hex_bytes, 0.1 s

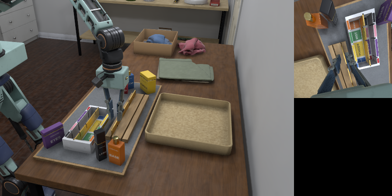R -106 543 801, 1 100 0, -97 1 24, 20. Camera 1420, 1 51 86, 100 -2 0

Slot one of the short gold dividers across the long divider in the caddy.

7F97FD875800800800DAE
